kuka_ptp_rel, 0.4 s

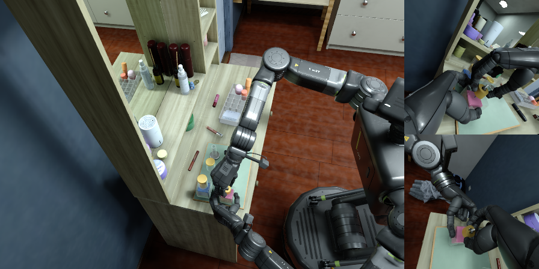R joints 110 24 -105 95 -100 45 -150, 549 18 90, 1 -1 -100, 67 74 0, 24, tips 15 28 124, 24 68 125, 6 65 125, -10 40 66, -21 39 60. L joints 53 41 -57 96 -81 23 -147, 549 26 55, -14 -93 -34, -99 15 0, 47, tips 15 -16 124, 24 -78 125, 6 -78 125, -10 -43 56, -22 -41 51. Torso joints 176. Base. Camera 534 505 1154, 8 -56 -82, -100 -2 -9

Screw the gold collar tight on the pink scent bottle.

R: PTP_REL {A1 1.05, A2 -5.73, A3 0.41, A4 4.06, A5 -17.81, A6 19.70, A7 45.48}
R: GRIP(5.2)
R: SET_thumb({thumb_x 2.2, thumb_y 20.3, thumb_z -6.9})
R: SET_index({index_x -2.1, index_y -12.8, index_z -3.1})
R: SET_middle({middle_x -0.1, middle_y -11.0, middle_z -4.4})
R: SET_ring({ring_x 0.0, ring_y -0.2, ring_z -1.9})
R: SET_little({little_x -0.4, little_y 0.2, little_z -1.8})
L: PTP_REL {A1 0.36, A2 0.22, A3 -0.13, A4 0.38, A5 -0.37, A6 -0.06, A7 0.68}
L: GRIP(32.1)
SET_torso({t1 -1.8})
